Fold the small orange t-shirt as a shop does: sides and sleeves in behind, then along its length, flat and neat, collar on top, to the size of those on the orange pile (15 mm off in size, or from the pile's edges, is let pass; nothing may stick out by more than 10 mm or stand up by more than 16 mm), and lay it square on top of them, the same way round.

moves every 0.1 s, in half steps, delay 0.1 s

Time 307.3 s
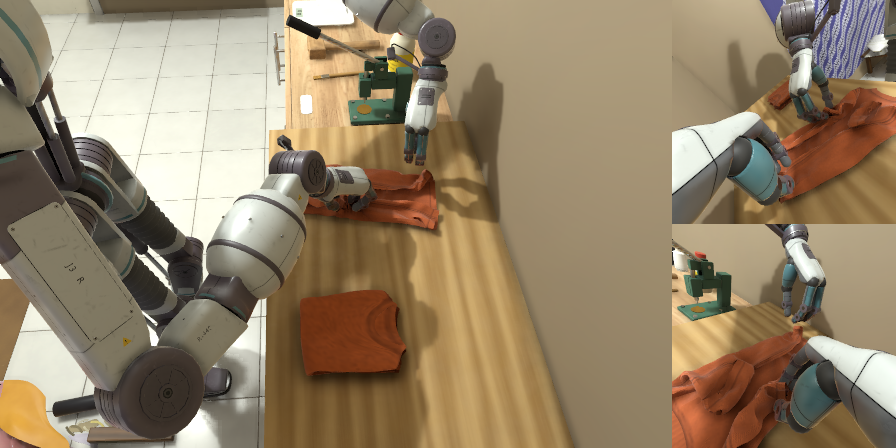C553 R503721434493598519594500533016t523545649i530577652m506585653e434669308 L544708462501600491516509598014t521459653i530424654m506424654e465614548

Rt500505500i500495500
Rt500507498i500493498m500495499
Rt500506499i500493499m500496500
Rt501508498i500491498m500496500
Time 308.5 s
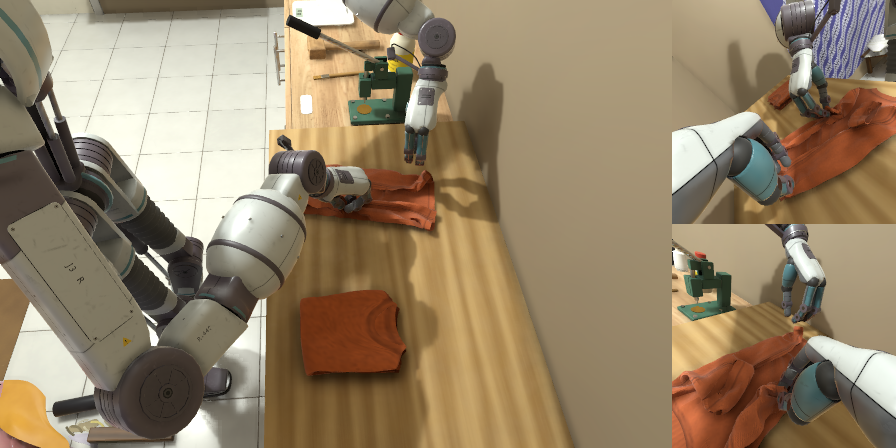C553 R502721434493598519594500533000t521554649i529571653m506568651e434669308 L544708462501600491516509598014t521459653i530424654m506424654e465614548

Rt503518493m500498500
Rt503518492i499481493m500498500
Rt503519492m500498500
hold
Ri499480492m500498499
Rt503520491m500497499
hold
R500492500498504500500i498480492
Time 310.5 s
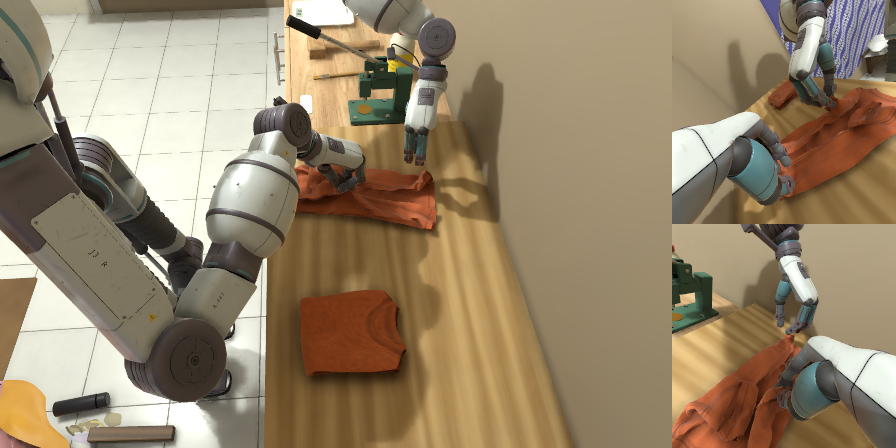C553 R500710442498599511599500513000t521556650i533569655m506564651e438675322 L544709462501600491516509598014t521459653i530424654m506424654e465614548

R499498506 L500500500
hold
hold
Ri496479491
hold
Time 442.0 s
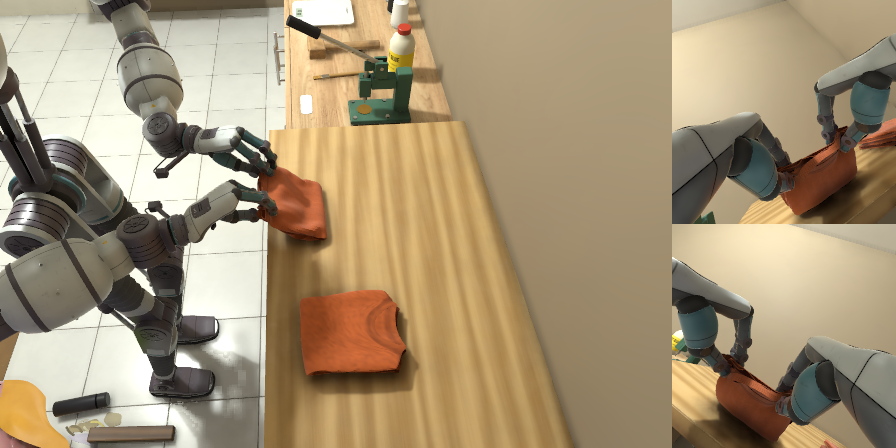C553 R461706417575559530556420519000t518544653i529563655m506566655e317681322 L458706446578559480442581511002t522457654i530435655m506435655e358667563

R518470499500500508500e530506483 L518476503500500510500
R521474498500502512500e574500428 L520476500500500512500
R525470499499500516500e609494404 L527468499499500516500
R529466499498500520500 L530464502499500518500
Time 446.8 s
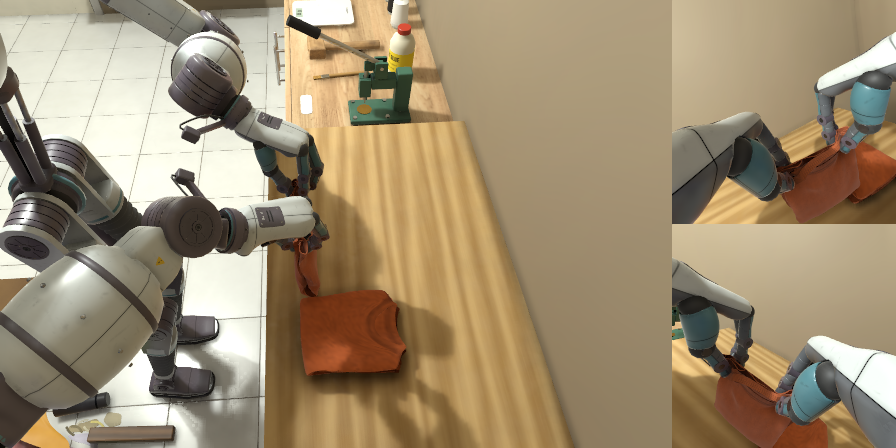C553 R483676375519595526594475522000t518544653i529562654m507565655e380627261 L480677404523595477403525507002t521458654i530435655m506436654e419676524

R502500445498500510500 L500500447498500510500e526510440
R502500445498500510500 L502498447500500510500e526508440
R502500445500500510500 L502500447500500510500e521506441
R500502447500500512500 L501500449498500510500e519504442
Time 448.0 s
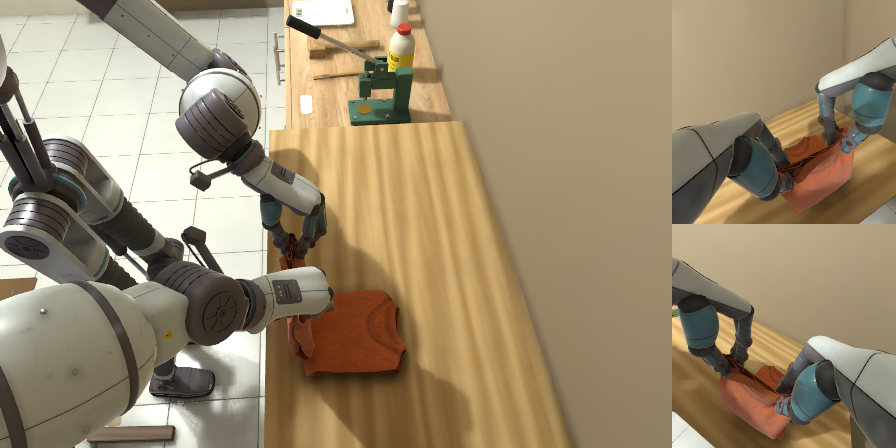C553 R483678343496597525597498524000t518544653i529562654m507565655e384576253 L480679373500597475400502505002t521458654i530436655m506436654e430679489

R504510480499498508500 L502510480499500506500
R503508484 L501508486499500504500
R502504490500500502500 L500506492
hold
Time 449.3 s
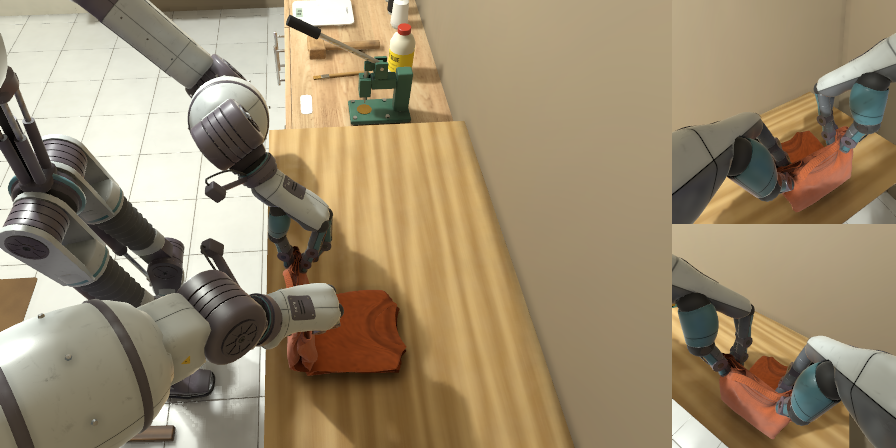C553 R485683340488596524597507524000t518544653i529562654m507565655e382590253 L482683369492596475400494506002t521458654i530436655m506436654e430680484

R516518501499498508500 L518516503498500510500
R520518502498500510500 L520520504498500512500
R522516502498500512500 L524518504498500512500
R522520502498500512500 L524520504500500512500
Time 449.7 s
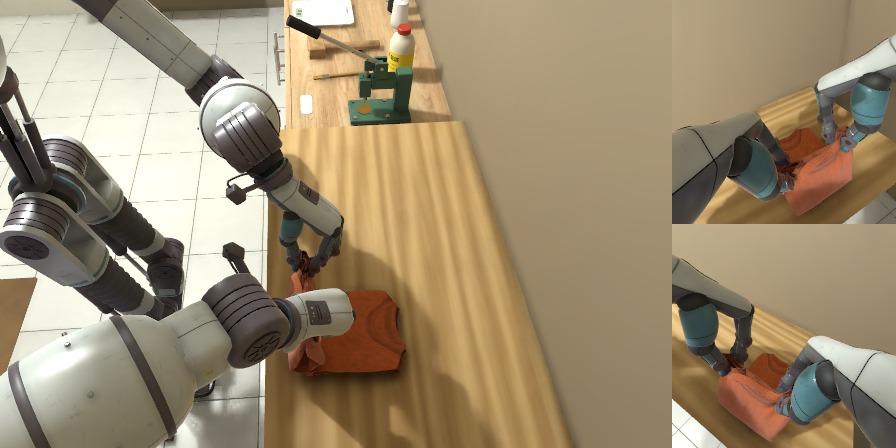C553 R489686340481595523596513524000t519544653i529562654m507565655e380613256 L485687369485595473401487506002t521458654i530436655m506436654e430680484

R524520500497500514500 L524520502500500512500
R524518500497500514500 L526518503499500514500
R526520501497500514500 L526518503497500514500
R528520501497500514500 L528518503497500514500
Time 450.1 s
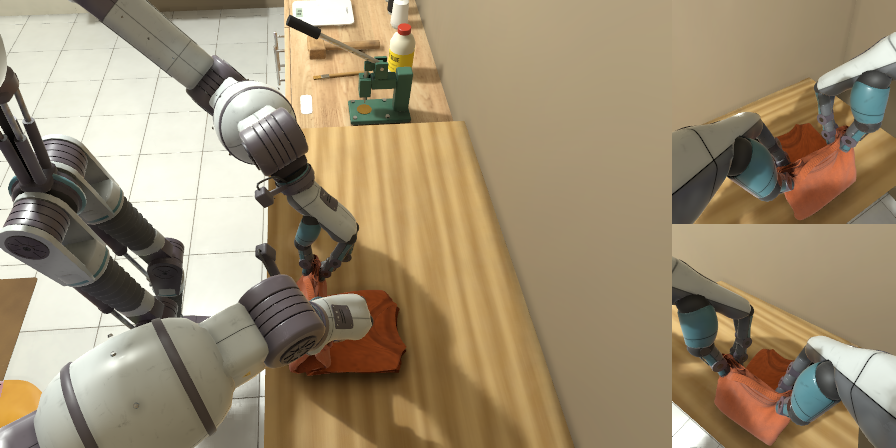C553 R494690340472593523594523524000t519544653i529562654m507565655e386626261 L490691369476593473403477506002t521458654i530436655m506436654e431679482

R528518501497500514500 L528520503497500514500
R529518499497500514500 L530518504497500514500
R527518499497500514500 L530518504499498514500
R526518501497500514500 L528518503499500514500e516488493
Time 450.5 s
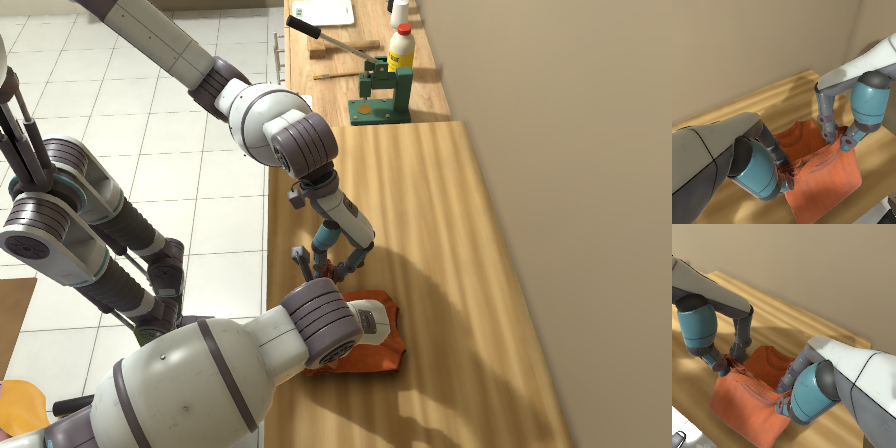C553 R499694341462590522591533524000t519544653i529562654m507564655e395636268 L496695370466590472406467507002t521458654i530436655m506436654e433678480

R526520501498500512500 L528518503497500514500
R526520501496498511500 L528518505498500512500
R524520500496498511500 L524520502500500510500
R524518500498500510500 L524518502500500510500
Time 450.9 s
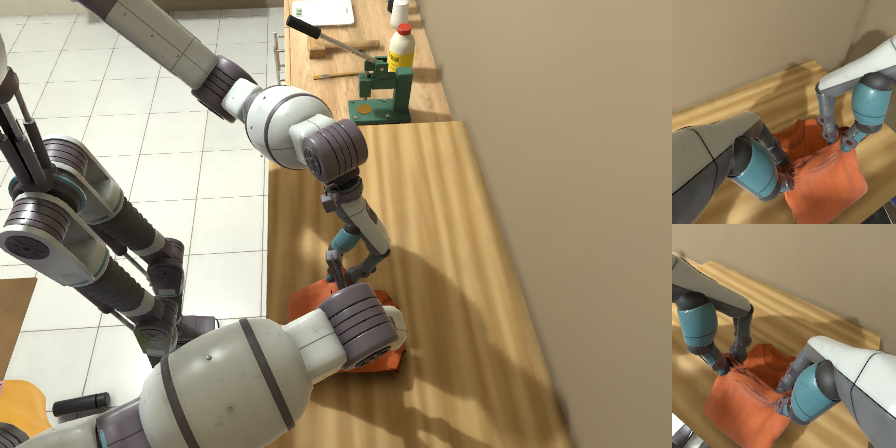C553 R504698341454586521588541524000t519544653i529562654m507564655e404642274 L500699370458586471409458507002t521458654i530436655m506436654e436676478

R522518500498500510500 L524518504498498510500
R522518500498500510500 L522518504498500510500
R520518500499500508500 L520518502498500510500
R518516499499500508500 L520514502499500508500
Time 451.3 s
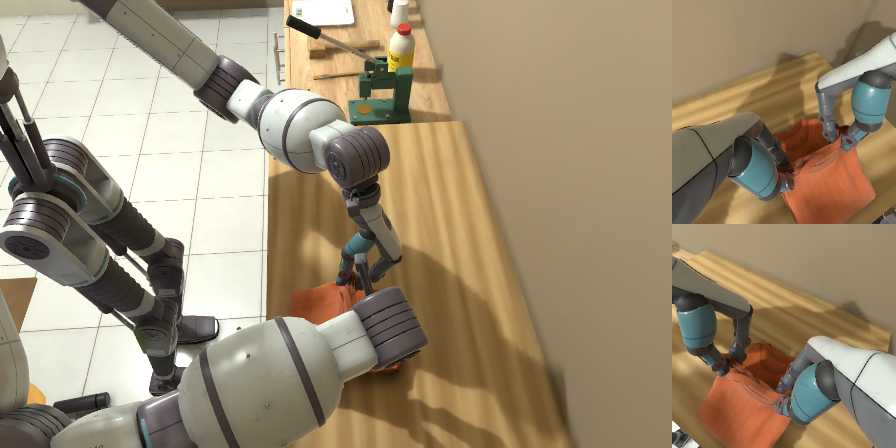C553 R509702341446582520584549523000t519544653i529562654m507564655e411646279 L505703371451582471414450507002t521458654i530436655m506436654e438674475

R514514501499500508500 L518514503499500506500
R512512500497500506500 L516514503499500506500
R512512500497500504500 L512512502
L508506501500500502500
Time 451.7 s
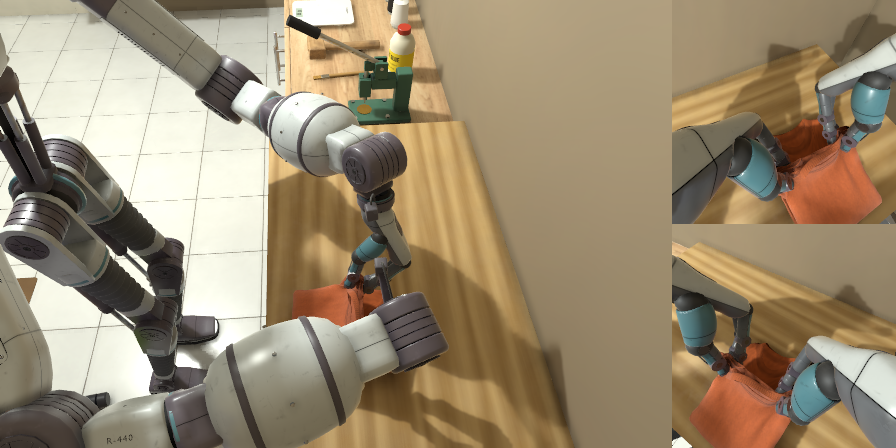C553 R512705342442579519581554523000t519544653i529562654m507564655e416648283 L509706371446579470417445508002t521458654i530436655m506436654e439672473

hold
hold
hold
R502502498502498502500 L502500500500498500500e509494508
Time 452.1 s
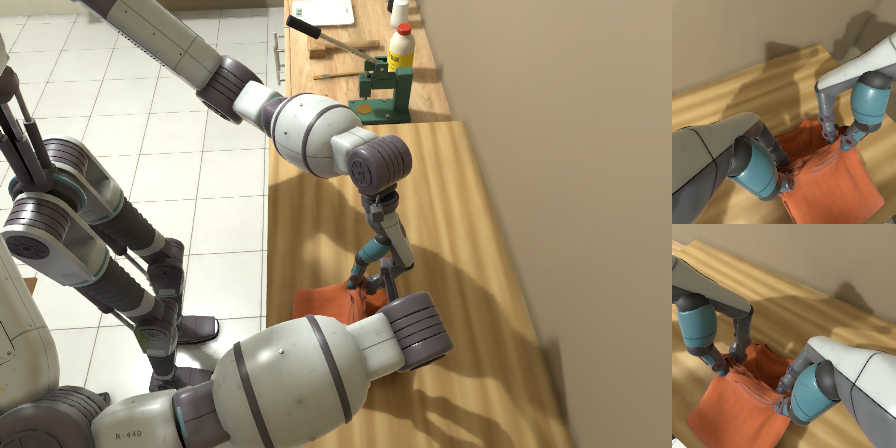C553 R513706342441579519581555522000t519544653i529562654m507564655e417648285 L510707371445578470417445508002t521458654i530436655m506436654e440672472

R505506497501498504500 L506502501500498502500e514488511
R507508497501500506500 L510506502499498504500e517484509
R509510498499500506500 L512510502499500506500e517484505
R510510500499500506500 L512510502501500506500e514486499
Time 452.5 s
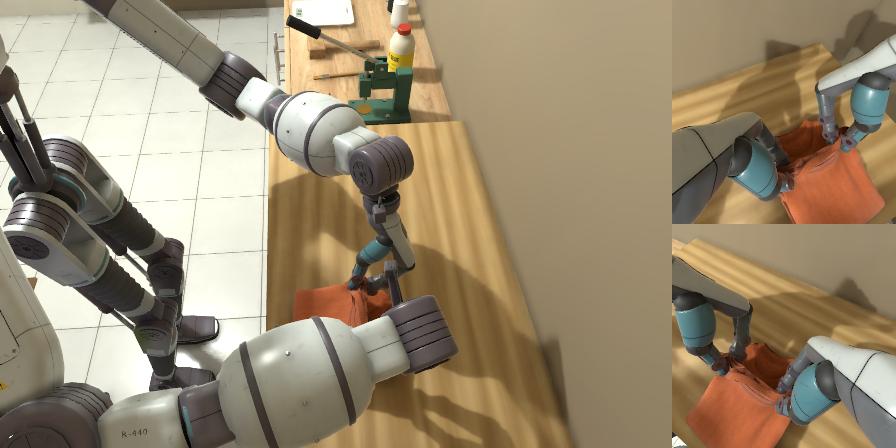C553 R514707341439577519579557523000t519544653i529562654m507564655e419649286 L511708371445577469418444507002t521458654i530436655m506436654e442670474

R512512500499500506500 L512512502500500508500e511490494
R512510500499500506500 L512512502499500508500e511488496
R512514500499500508500 L512514502499500508500e514484501
R512512500499498508500 L514510503499500506500e518480501
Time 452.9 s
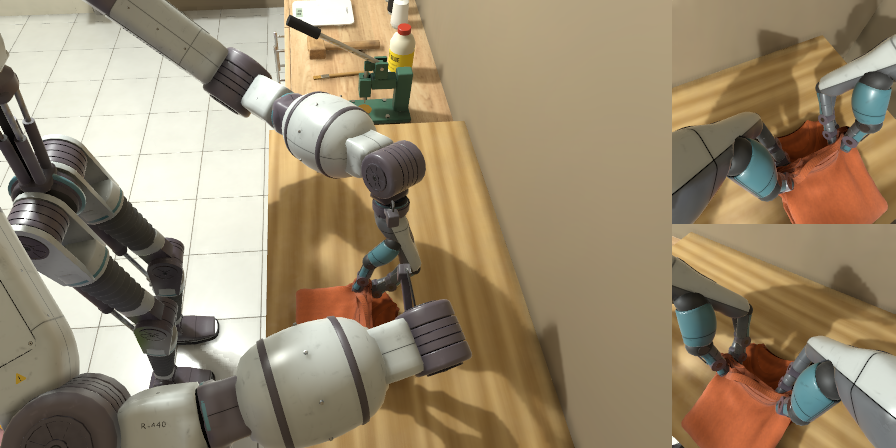C553 R516709342436574519577560523000t519544653i529562654m507564655e423650289 L513710371441574469421440507002t521458654i530436655m506436654e445667473

R510514500499498508500 L514512503499500506500e516482501
R510512500499500506500 L510512502499500506500e516482501
R508510500499500506500 L510510502499500506500e516482501
R509508498499500504500 L510506502499500506500e516484501
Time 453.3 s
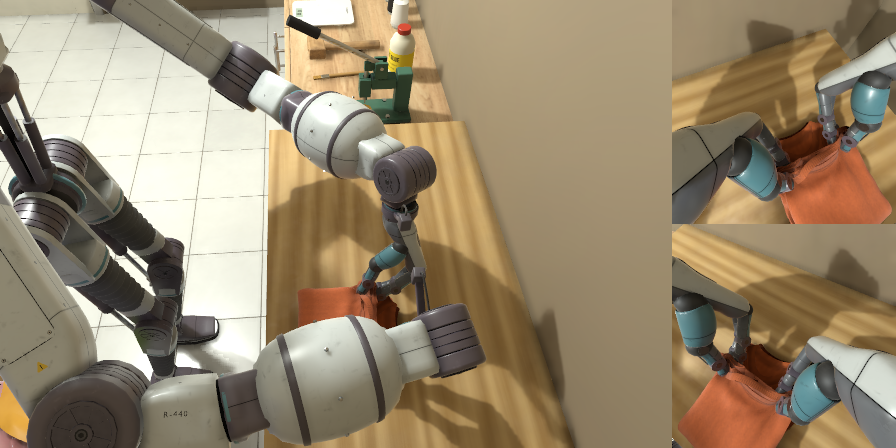C553 R519712342431570518572565523000t519544653i529562654m507564655e428650294 L515713371437571469424435508002t521458654i530436655m506436654e448663473

R506508499499500504500 L506506501e512486502
L504504501500498502500e507492503
hold
hold
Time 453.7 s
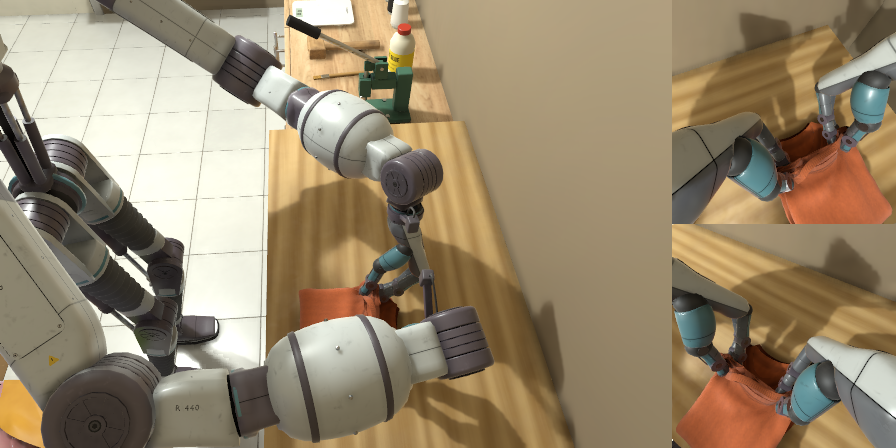C553 R520713342429568518571567522000t519543654i529562654m507564654e430650296 L516714371435569468426433508002t521458654i530436655m506436654e451660473

hold
hold
R502498500i500481491m500490495 L502498502500502500500i499522490
R504494501t505520493i500494497m499501498 L504496503t502478492i499509496m500499499
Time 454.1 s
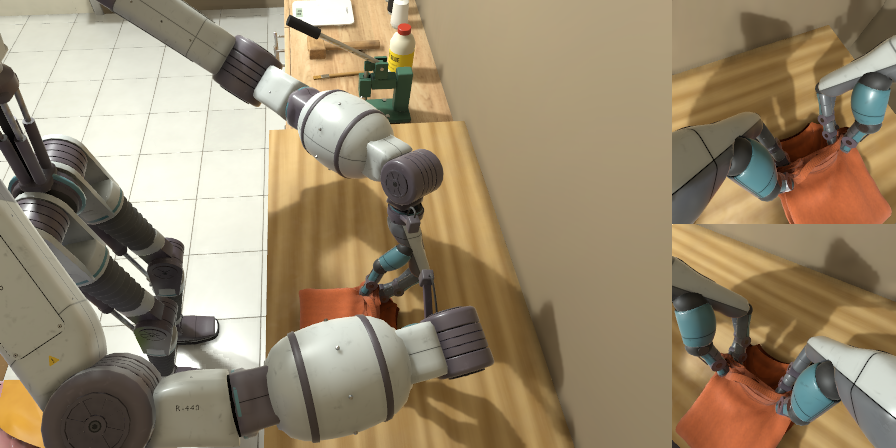C553 R520713342429568518571567522000t519543654i529562654m507564654e430651296 L516714371435568468426433508002t521458654i530436655m506436654e451660473

R504492499t503494499i501518502m499520501 L504494501t501505499i501485501m499487500
R502492498t503476500i502534502m500525501 L502494500t501522499i502474500m499472501
Rt501471500i501531499m500530500 L502494500t500527499i501473499m500474501
R502500500500500500500t500478500i500520498m501526500 L504496501t500521500i500479499m500478501
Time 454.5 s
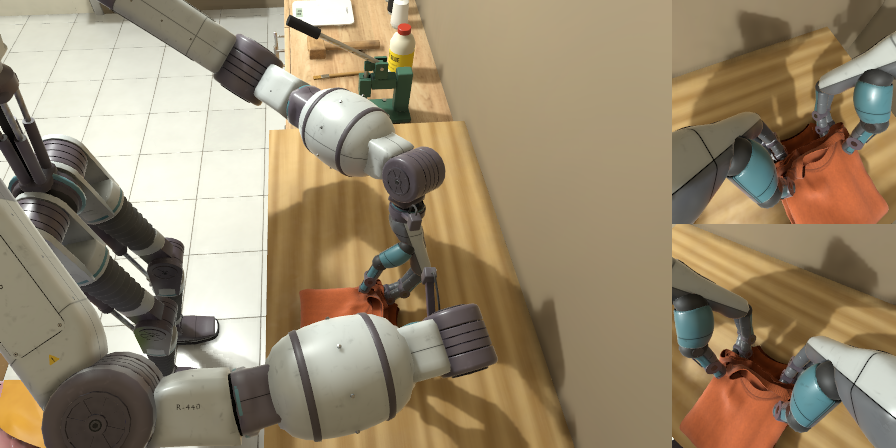C553 R520711342429568518571567522033t521530653i530587656m506580654e431650296 L517712371434569468426433508031t522470653i530416656m506420653e451660473

R506500501t500492500i500507499m500522500 L506500501t500508500m500480500
R509500504t500499500i500501500m500520501 L508500500t500501500i500496500m500482499
R509502504m499516501 L511498498t500499500m500485499
R512500502m500511501 L513498498m500487501e514482501
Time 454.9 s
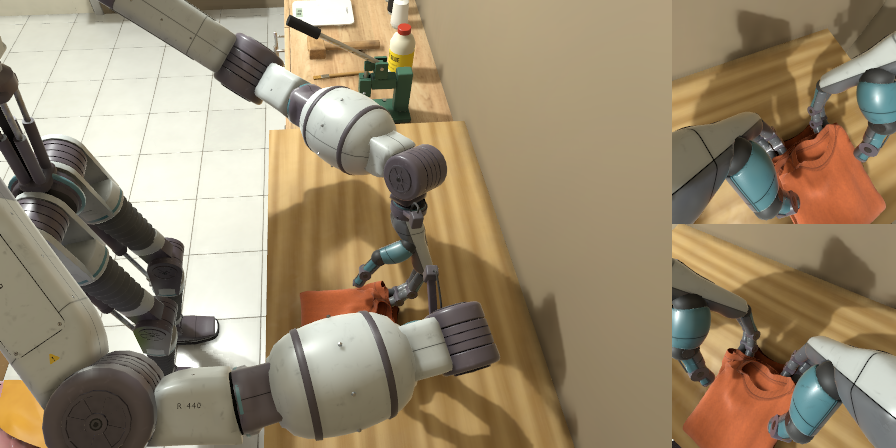C553 R522710342430569518571567522061t521517653i530599655m506599653e431649296 L518712371434569469426433508061t522483653i530401655m506402652e452659473

R514500503 L516498501e519476506
R518498503m499509502 L520498502m500491502e518476503
R518500501m499506502 L518498499m499496502e516478499
R520498502m499506502 L520496500500500500500m499498502e516478499
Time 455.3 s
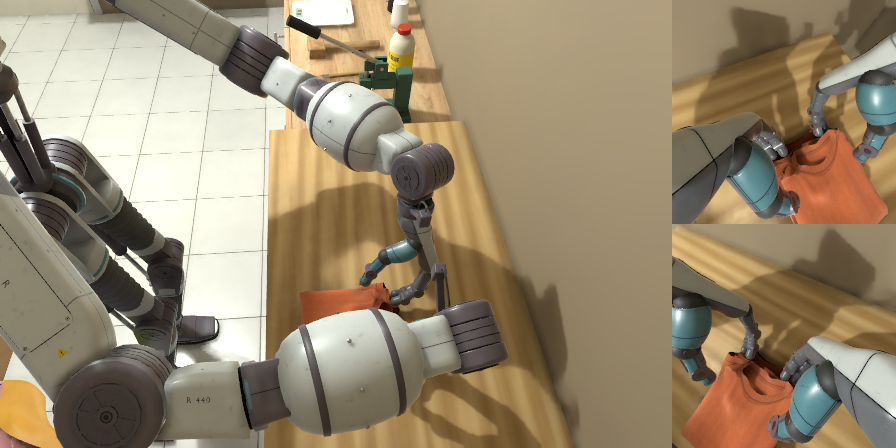C553 R524709342429568518571567522063t521517653i530598655m506604654e434649298 L521711372434569469426433508065t521483653i530401655m506394653e455655473

R520498504m499502502 L520496500m499501502e517476497
R520496504m500499501 L520496502m500507500e517476497
R522494502m500495500 L520492502m500508499e515474497
R520496502m501493499 L520494502m501507499e515476495
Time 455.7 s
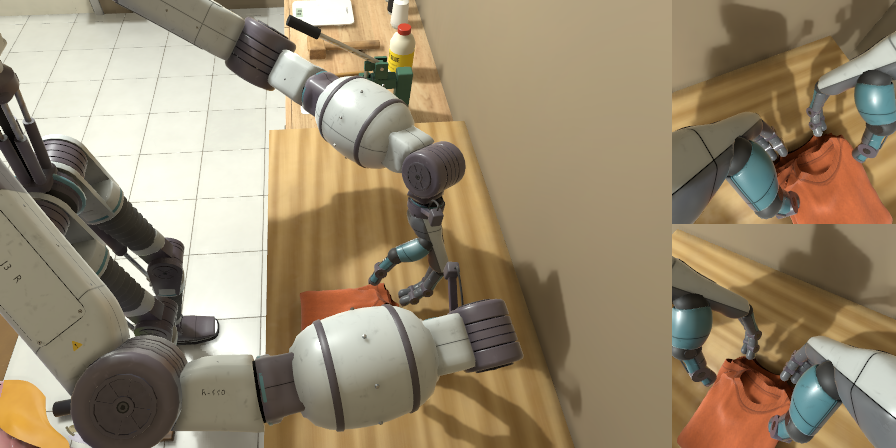C553 R529709342429568518571567522064t521517653i530598655m505606656e438648300 L525710372434569469426433508063t521483653i530401655m505397655e459650473

R520498502m500494499 L520496500e514478492
R520496502m500496499 L520496502e513478494
R520494502m500498500 L520494502e513476494
R518494501 L518494501e513476494
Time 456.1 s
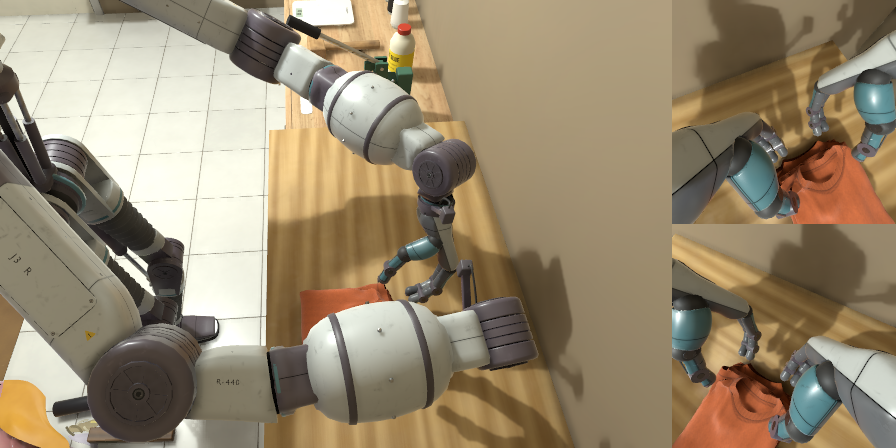C553 R533707343429568518571567522061t521517653i530598655m506599654e442647304 L530708372434568469426433508061t521483653i530401655m506402654e462645471

R516492501500500498500 L516492501500500498500e513478498
R516486503501500496500 L516488503501500496500e511480504
R512482502500500492500 L514482503501500492500
R510478502500500490500 L510478502501500492500
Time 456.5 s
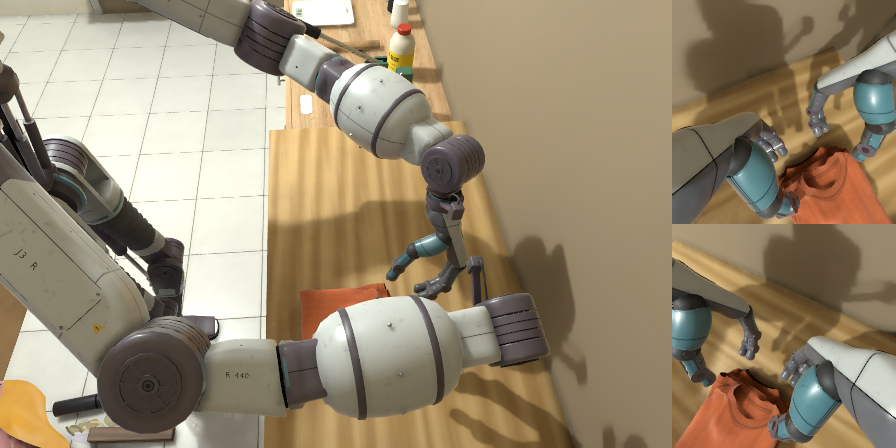C553 R537705343431570519572566522060t521517653i530598655m506598655e445646306 L533706372436570469425434508061t521483653i530401655m506402654e465639471

R506476499502500490500 L506474501500500490500
R504474499501500492500 L504472499500500490500
R502474500501500492500 L502474500501500492500
R502474500501500492500 L502474500501500492500
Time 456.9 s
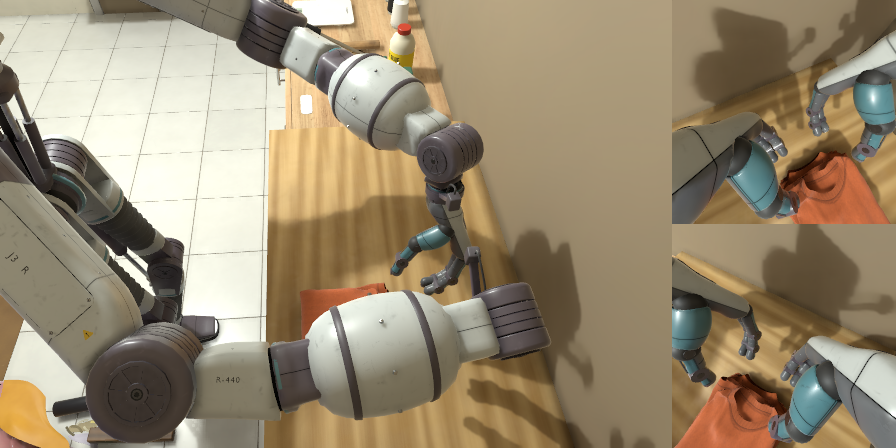C553 R539700343436574519576560523060t521517653i530598655m506598655e443645303 L535701372441575469420440508061t521483653i530401655m506402654e466638474

R502480500501500492500 L502482500501500494500
R500488500 L500488500499500496500
R500494500500500498500 L498494500
L498498500500500500500
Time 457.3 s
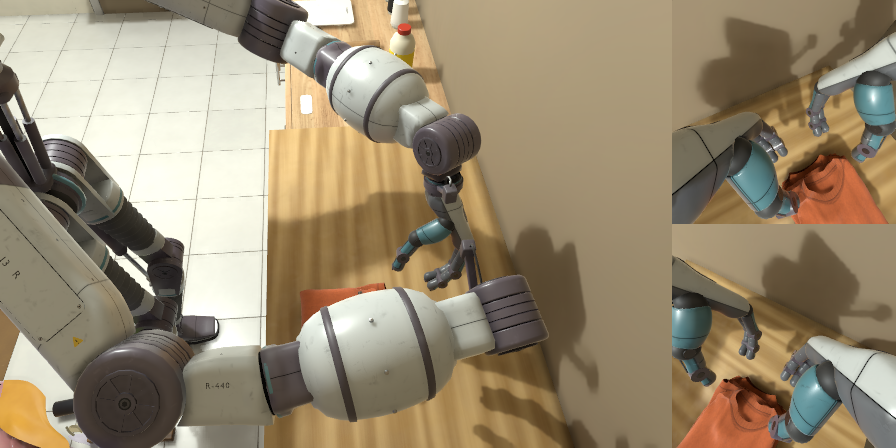C553 R539696343439577519579557523060t521517653i530598655m506598655e441644300 L535697372444577470418444507061t521483653i530401655m506402654e466637477

hold
R500500498
Rt500502500i500498500m500498500 L500502500t500499500i500502500m500502500
R496504499500502500500t500505500i500495500m500495500 L496504497500498500500t500495500i500505500m500505500
R492508499t500508500i500495500m500495500 L493508497500496500500t500492500i500505500
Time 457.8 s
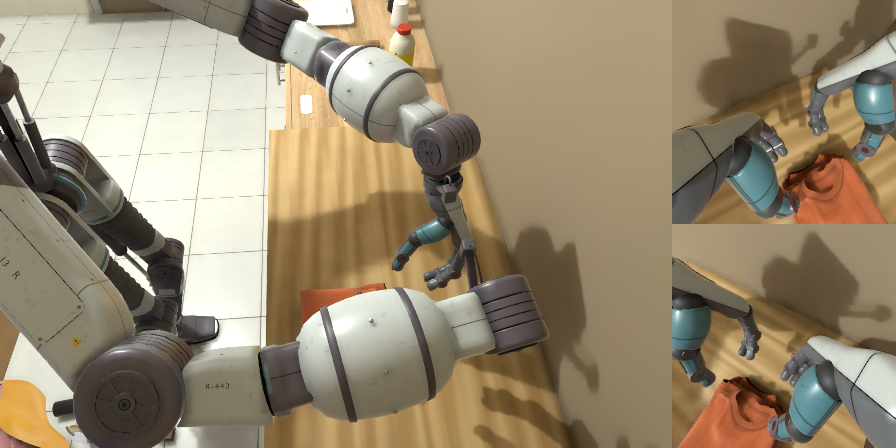C553 R539696343439577519579556523059t521518653i530598655m506598655e441644300 L535697372444577470418444507060t521482653i530402655m506402654e466637477

R490512498500504500500t500504500i500495500m500495500 L489512496500494500500t500496500i500505500m500505500
R488514498500506500500t500503500i500495500m500495500 L487512495500492500500t500497500i500506500m500505500
R486516497500506500500t500503500i500496500m500495500 L485514493500490500500t500497500m500505500
R484518497500506500500i500497500m500497500 L483516493500488500500
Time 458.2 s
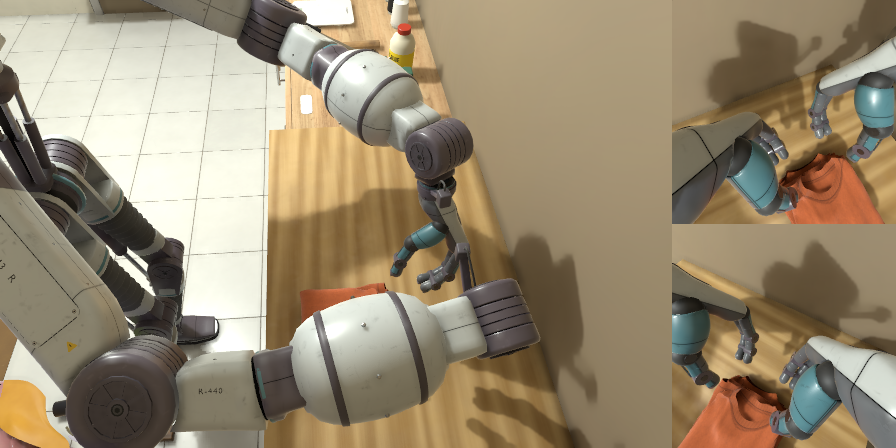C553 R538698343440577521580556521048t521524653i530592655m506592655e438645299 L534699371445577468418444504048t522476653i530408655m506408654e465639478

R484520499500508502500t500501500i500498500 L481516492500486500500t500499500i500502500m499500500e493512513
R482520497500508502500t501507499i500494499m500497499 L481518494500486502500t500493499i500506499m500502500
R484518497500508500500t500502500i501500500m500500499 L481516494500486502500t500498500i500500499m499500500
R484518497500508500500i500502500m500501500 L481518494500486500500i500498500m500500501
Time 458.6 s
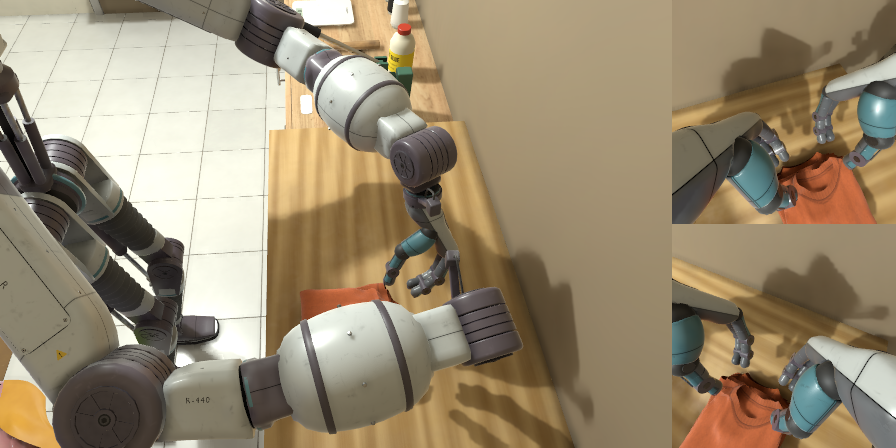C553 R534702343441577524581557516039t522528653i530587654m506588654e434648296 L529702370449577462418443495040t522473653i530414655m506412654e464642481

R484516497500508500500 L483516495500486500500m500499500
R484516497500508500500 L484516497500486502500
R486516499500508502500t500499500 L484516497500486502500
R488514498500508502500 L486514497500488500500
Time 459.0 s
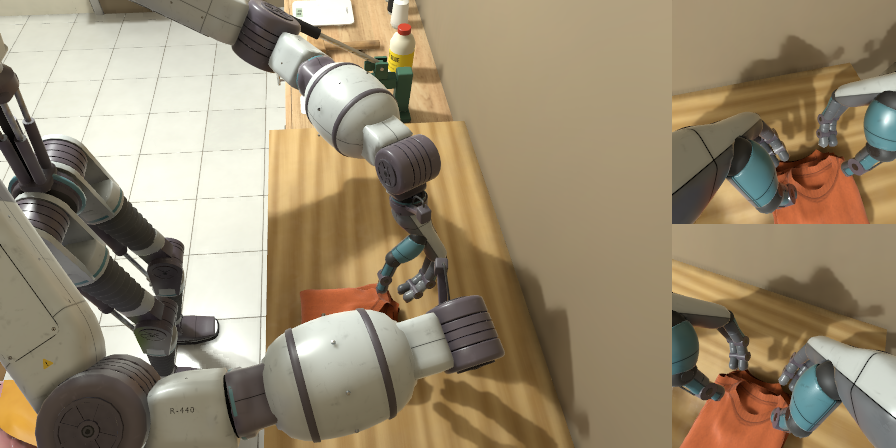C553 R531705342442577527581557512039t522529653i530588654m506588654e430649294 L526706368453577457419443488040t522472653i530412654m506412655e461646483

R490512498502508500500 L488512498500488500500
R490510498502508500500 L488510498500488500500
R490510498500506500500 L490508498500490502500
R492508499500504500500 L492506499500490502500
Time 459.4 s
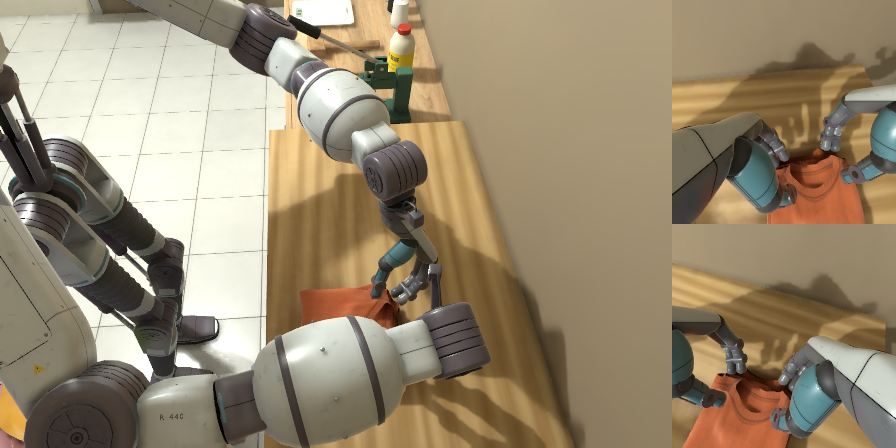C553 R528708342444576531581558507040t522528653i530588654m506588654e427651293 L523709368457577452421443479040t521472653i530412655m506411654e459649484

R494504499500504500500 L494506499500492500500
R496504501500504500500 L496506499500496500500
L498502502500498500500
hold
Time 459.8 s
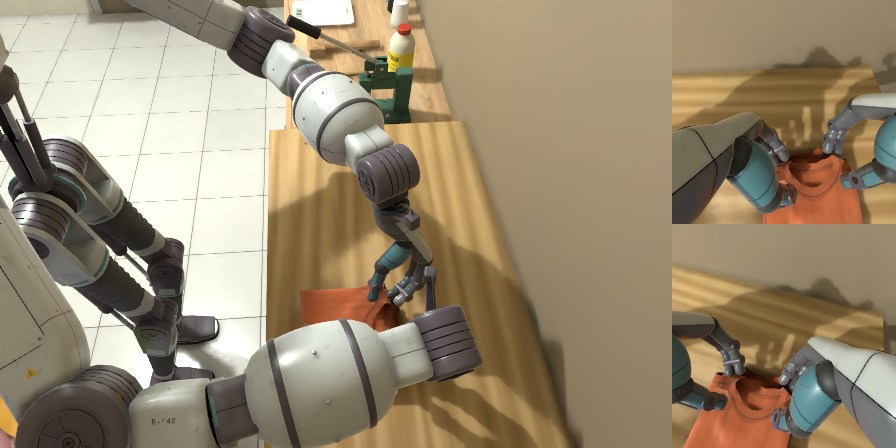C553 R527710342445576533582557504040t522528653i530588654m506588654e425651292 L522710367460577450422442475040t521472653i530412655m506411654e458651484

R500500500 L500500500
hold
Rt500501500i500499500m500499500 Lt500498500i500501500m500502500
R498500500500500502500i500499500m500500501 L498496502498498500500m500501500
R496498499t500507499i500496499m500498499 L493494503t500491498i500506499m500503499
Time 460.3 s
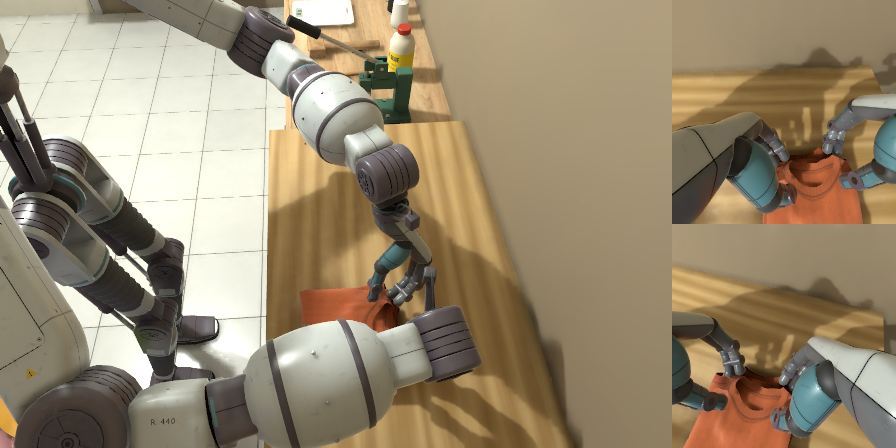C553 R527710342445576533582558504039t522528653i530588654m506588654e424651292 L522710367460577450422443474038t522471653i530412655m506412654e458651485

R496498501t500501500i500499500m500499500 L491496502t500498500i500502500m500502500
R494500501t500503501i500497501m500495500 L492498500t500497500i500504500m500504500
R496502501t500502501i500497501 L494504499t500499501i500503501m500504501
R498502500t500504500i500495500m500495500 L498510498i500504500m500504500
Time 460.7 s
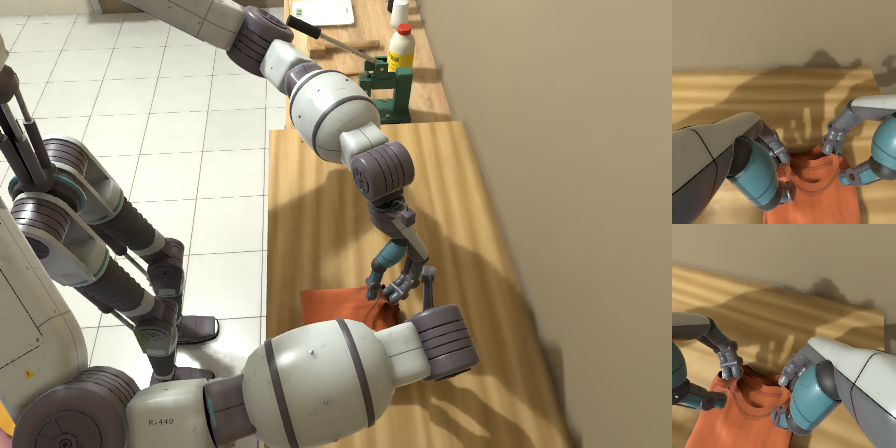C553 R526710342444576533581558504033t522531653i530585655m506585655e424651291 L520709368461576449422443474030t522467653i530416654m506416654e457652486

R498504502m500499499 L500510498t500497500i500504500m500504500
Rt500510498i500493498m500497499 L500510500t500494499i500504499m500502499
R498504500t500501500i500498500m500499500 L498508500t499500500i500501500m500501500
R500502500t500501500i500497500m500496500 L498506498t500498500i500503500m500503500
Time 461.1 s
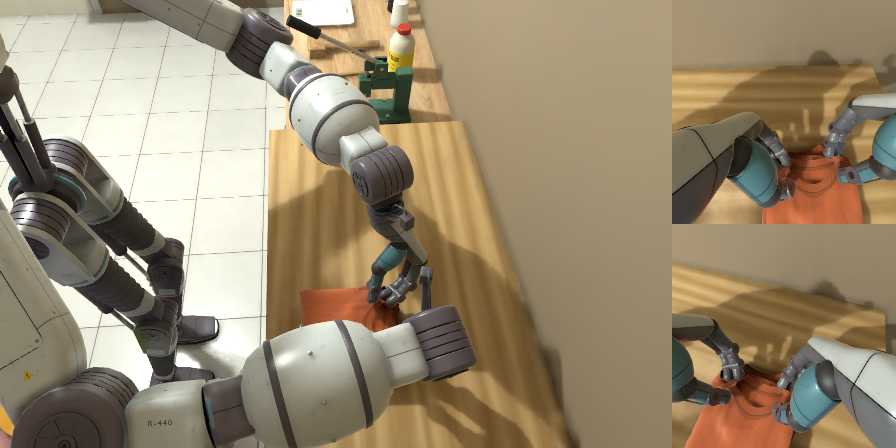C553 R525710342444576533581558504020t522539652i530578654m506581654e423651291 L520711368461576449422442474021t522462653i530421654m506420654e457653486

R502502500t500501501i500498501m500496501 L500504498t500498501i500503501m500504501
R504502501i500496500m500496500 L502504500i500504500m500504500
R504504501t500504500i500495500m500495500 L504504503t500496500i500505500m500505500e504494501
R504504501t500505500i500495500m500495500 L504504503t500495500i500506500m500505500
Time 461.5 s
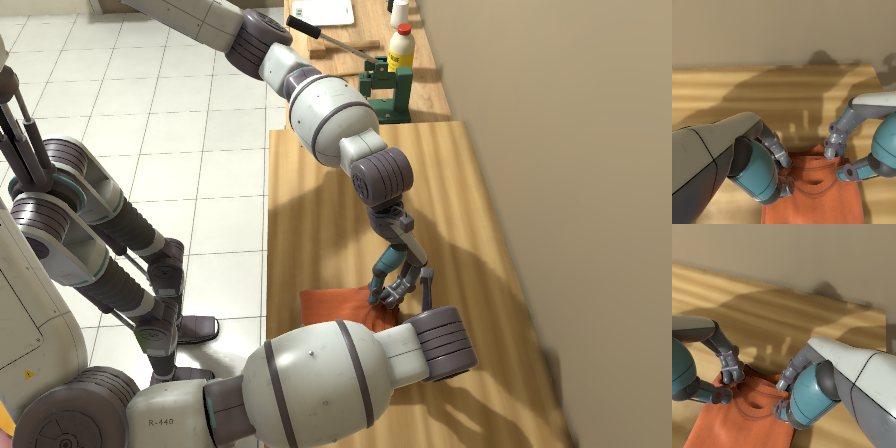C553 R526711342444576533581558504016t522540653i530575655m506577654e424652292 L520712367460576449422442474015t522460654i530425655m506424654e456653485

R504504501i500495500m500495500 L506502503t500495500i500505500m500505500
R504504501t500504500i500495500m500495500 L504504501t500495500i500506500m500505500
R504502501t500504500i500495500m500495500 L504504501t500495500i500506500m500505500
R504502499t499505500i500495500m500495500 L504504501t500495500i500506500m500505500
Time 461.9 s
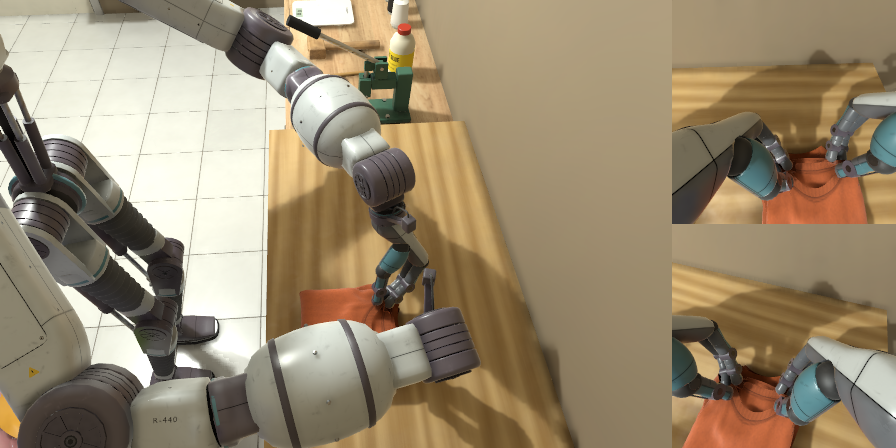C553 R527712342444576533581558504004t522545653i530569655m506570655e425652292 L521713368460576449422442474003t522454653i530432655m506431654e457652485

R504504499t499505500i500494500m500495500 L504502501t500495500i500507499m500505500
Rt500505500i500494500m500495500 L504502501t500494500m500505500
R502502500t500507499i500493498m500494499 Lt500492499m500505500
Rt501509497i500492497m500497498 Lt501485495i499512496m500503498
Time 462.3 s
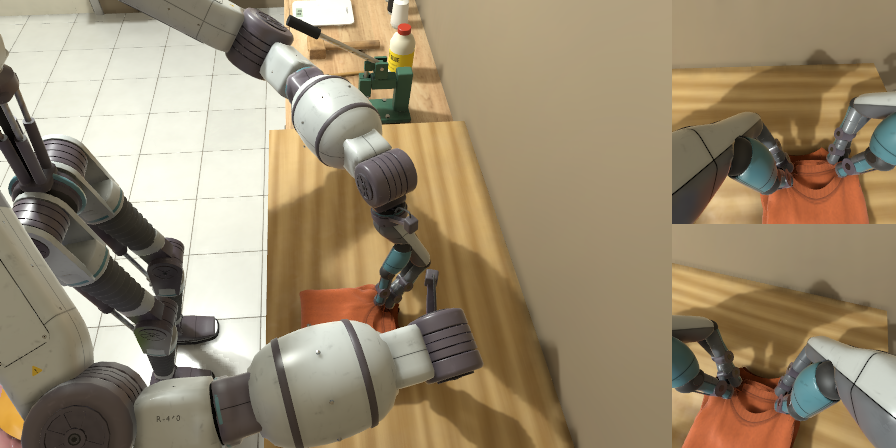C553 R527712342444576533581558504000t521545655i530565656m506566655e425652293 L522714368461576449422442474000t521453655i530435656m506437655e457652485

Rt502522492i499485494m501493496 Lt503473490i498519493m501507496
Rt503534487i498480492m501490495 Lt504464484i498524489m501510494
Rt504538485i498478490m501489495
hold
